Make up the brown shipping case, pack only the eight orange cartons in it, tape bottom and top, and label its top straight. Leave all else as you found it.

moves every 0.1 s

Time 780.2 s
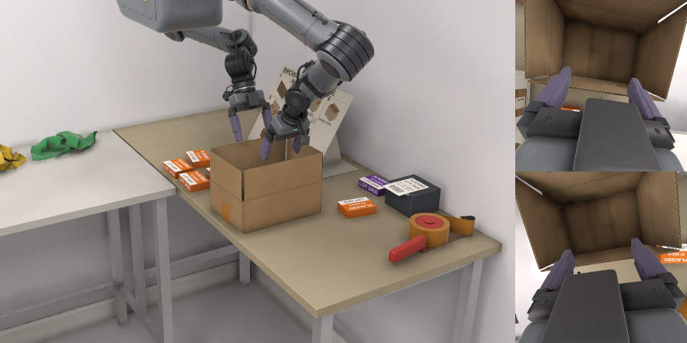C524 R511698710477590537585500552093e543602617 L495698737522590462414500448094e430632821

R495522507 L504521493
R499513501 L500513500
R503505495 L497506506
R507502490 L494502511
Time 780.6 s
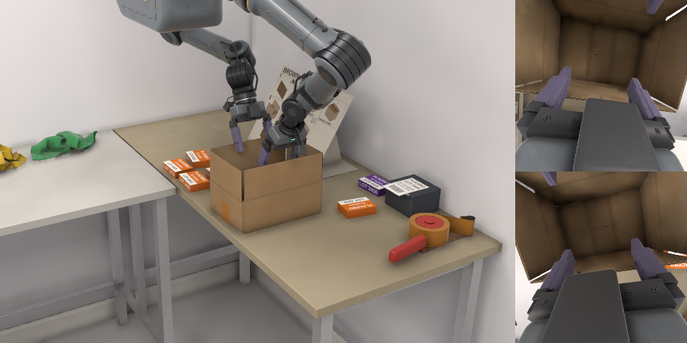C524 R511704710477590537585500552093e542605619 L495704736522590462414500448094e429633820

R509501486 L492501514
R510502484500501500500 L491502516
R510504483 L491504516
R509505485 L492505514
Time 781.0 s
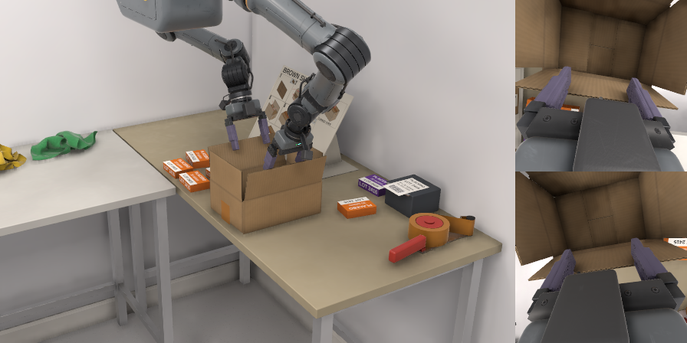C524 R514705704477590538586500552093e541601615 L491705742523590462414500448094e424631824

R507505487 L493505512
R505504492 L496504507
R502502497
R498499503 L502500497
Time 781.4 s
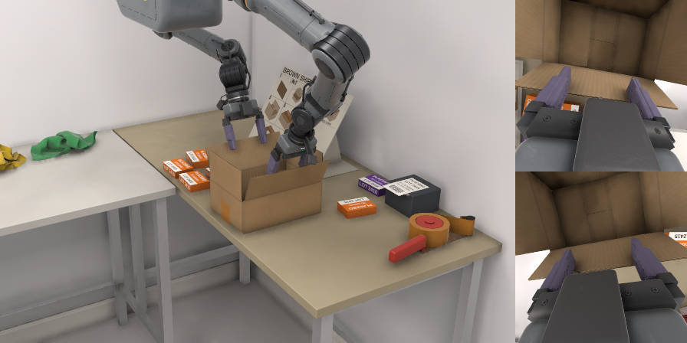C524 R516706701477590538585500552093e540600613 L490706745523590462414500448094e421630825

R495497508 L505498492
R494497510 L506497489
R493497511 L506497489
R493496512 L506496489
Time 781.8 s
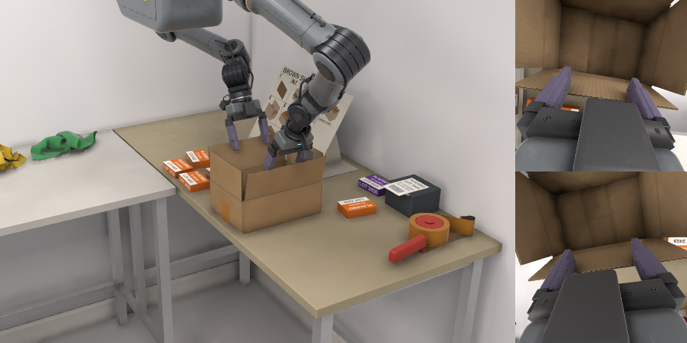C524 R514705705477590538586500552093e541602616 L492705741523590462414500448094e425632823

R495492509 L505493491
R500481500 L501481499
R505470493500499500486 L493471509500500500486
R509469495499496499500 L475477516e481484521
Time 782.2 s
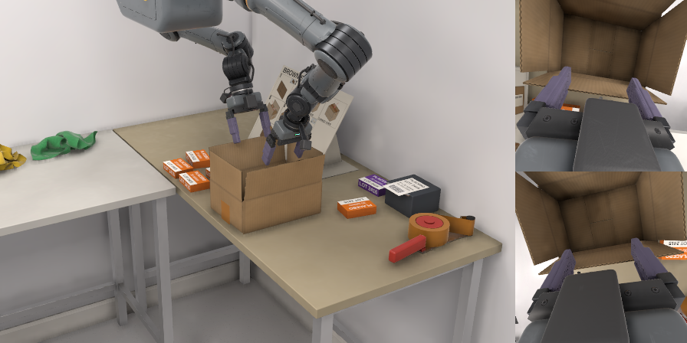C524 R513699706477590537586500552093e542599614 L493699740523590462414500448094e426630824

R511474501499493497500 L459489519
R513486505499488496500 L454500520501500501500
R518497506498484494500 L458508518503501502500
R522501507497483493500e514504520 L465519517508501505500
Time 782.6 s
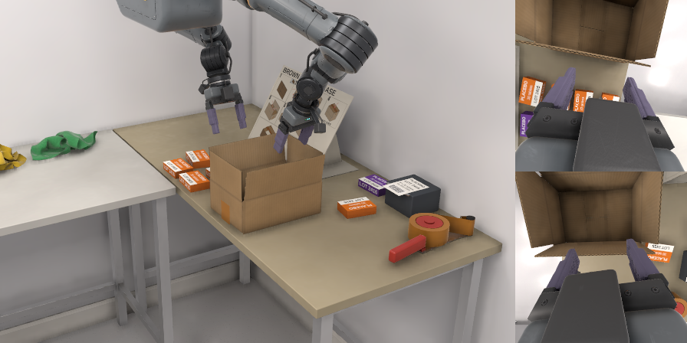C524 R519690707477592533577496563079e545596617 L476695748522591464414500448080e410623832

R521502507497483494500e514503521 L470529516513501508500
R522502506498483494500e512503520 L474536514516501509500
R522502506498483493500 L474538513516501509500
R521502506497482493500 L473539513516502509500
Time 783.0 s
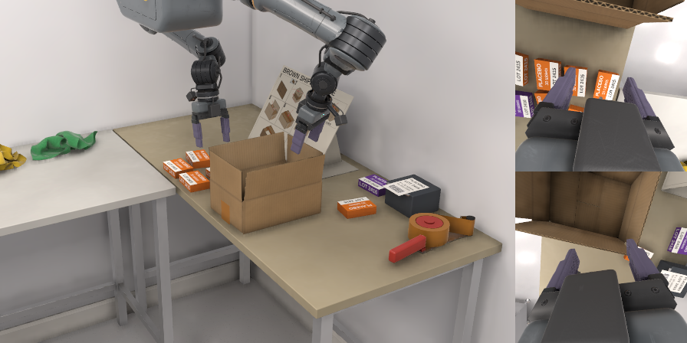C524 R530690710480595523554492584079e551598626 L461710755508599485413500450080e411628828

R522502507497483494500 L474539515517502509500
R522502507498483494500 L475538515516501509500
R522502506498483493500 L476535512515501508500
R522502507498483493500 L485521508509501505500
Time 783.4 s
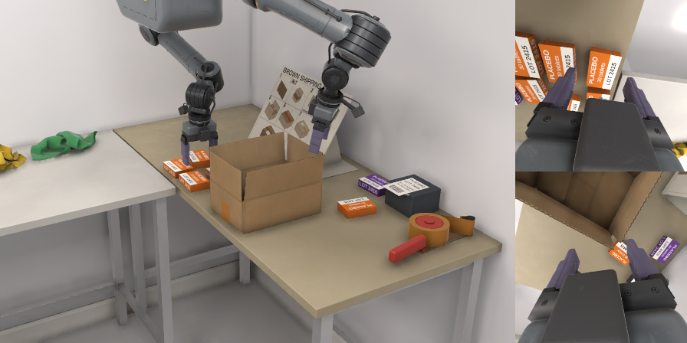C524 R538691713483597515532491594079e554598634 L451726761496600506412500452080e414635819

R522502507498483493500 L495506502503500502500
R522502508497483493500 L500500502
R522501507497483493500
R523501507498483493500
